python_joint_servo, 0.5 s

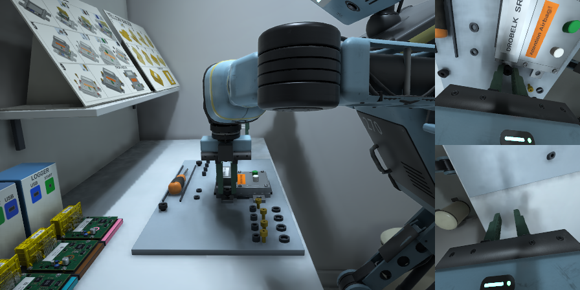R joints 117 64 -82 117 -89 95 -38, 453 -312 93, 1 0 -100, 100 2 1, 28. L joints 127 26 -102 103 94 -80 -14, 487 85 46, 1 0 -100, -100 -1 -1, 19. Torso joints 365. Base. Camera 451 759 308, 8 -97 -23, -100 -7 -4
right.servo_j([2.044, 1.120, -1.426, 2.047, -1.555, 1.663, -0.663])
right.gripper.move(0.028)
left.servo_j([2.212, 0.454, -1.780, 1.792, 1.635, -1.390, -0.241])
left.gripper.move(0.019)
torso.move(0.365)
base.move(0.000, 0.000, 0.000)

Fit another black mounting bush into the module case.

right.servo_j([2.043, 1.118, -1.427, 2.044, -1.555, 1.663, -0.664])
left.servo_j([2.190, 0.451, -1.790, 1.787, 1.612, -1.375, -0.240])
left.gripper.move(0.000)
